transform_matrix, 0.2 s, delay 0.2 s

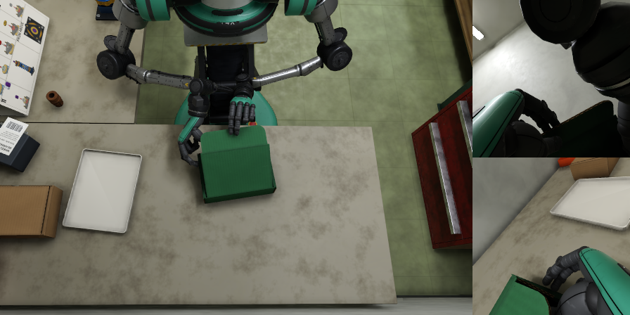R 472 -106 95, 76 40 -51, 31 -91 -26, 24, tips 15 27 124, 24 66 125, 6 66 125, -10 39 65, -22 39 59. L 415 0 164, 98 -17 -14, -14 2 -99, 6, tips 15 -41 125, 24 -62 125, 6 -62 125, -10 -40 66, -22 -39 60. Base. Camera 831 -54 1111, -33 5 -94, 8 100 3
right matrix: 0.570 0.313 0.759 0.472 -0.036 -0.914 0.404 -0.106 0.821 -0.257 -0.510 0.095; gripper: 0.024; thumb: 0.015 0.027 0.124; index: 0.024 0.066 0.125; middle: 0.006 0.066 0.125; ring: -0.010 0.039 0.065; little: -0.022 0.039 0.059
left matrix: -0.168 -0.142 0.976 0.415 -0.986 0.023 -0.167 0.000 0.001 -0.990 -0.144 0.164; gripper: 0.006; thumb: 0.015 -0.041 0.125; index: 0.024 -0.062 0.125; middle: 0.006 -0.062 0.125; ring: -0.010 -0.040 0.066; little: -0.022 -0.039 0.060
base: 0.000 0.000 0.000

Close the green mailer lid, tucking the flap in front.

right gripper: 0.023; thumb: 0.016 0.028 0.124; middle: 0.006 0.067 0.125; ring: -0.010 0.040 0.065; little: -0.021 0.039 0.059
left matrix: -0.168 -0.141 0.976 0.415 -0.986 0.023 -0.167 0.000 0.001 -0.990 -0.143 0.164; gripper: 0.000; thumb: 0.020 -0.073 0.107; index: 0.021 -0.044 0.119; middle: 0.005 -0.045 0.117; ring: -0.010 -0.040 0.063; little: -0.021 -0.039 0.057
